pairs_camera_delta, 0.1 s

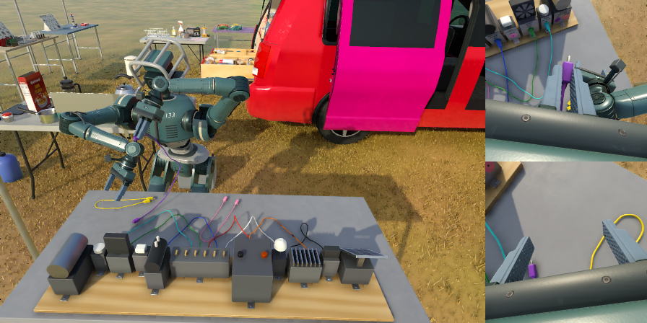R -550 133 1240, -46 89 0, -72 -38 58, 90. L -394 -100 1111, -40 92 -5, -81 -32 49, 12. Base. Camera 894, 2 -85 -52

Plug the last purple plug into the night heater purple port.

R: position x=-1 y=+0 z=+0 rotation rx=+0.0 ry=-0.2 rz=-0.2 | L: position x=+0 y=+0 z=+0 rotation rx=+0.0 ry=+0.1 rz=+0.0 grip=-12
